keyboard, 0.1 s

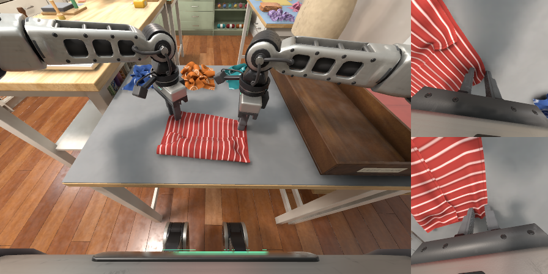R 114 339 315, -1 100 0, 18 0 98, 24. L -102 339 356, 0 100 0, -64 0 77, 24. Base. Head 0 53. Camera 352, 0 80 61, 100 0 0

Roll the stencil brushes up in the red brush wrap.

R> x1 L> x1
